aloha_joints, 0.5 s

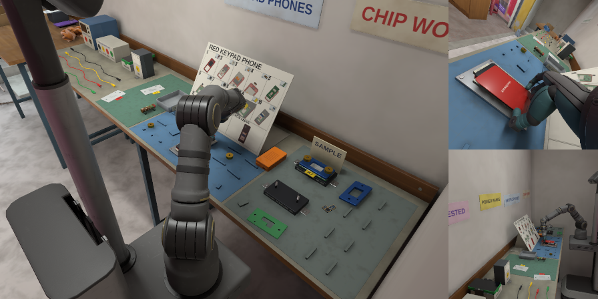R joints -43 34 -14 86 53 60 -83, 401 353 30, -17 0 -99, -1 100 0, 29, tips 13 11 91, 13 70 91, 5 37 56. Torso joints 474. Base. Camera -170 -341 704, 54 55 -63, 72 -69 1
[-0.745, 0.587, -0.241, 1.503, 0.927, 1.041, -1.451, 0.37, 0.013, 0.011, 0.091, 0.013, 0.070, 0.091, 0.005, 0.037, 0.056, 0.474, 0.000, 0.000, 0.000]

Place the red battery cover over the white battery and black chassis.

[-0.770, 0.583, -0.223, 1.534, 0.938, 0.996, -1.444, 0.19, 0.012, 0.014, 0.090, 0.013, 0.064, 0.090, 0.005, 0.037, 0.056, 0.474, 0.000, 0.000, 0.000]
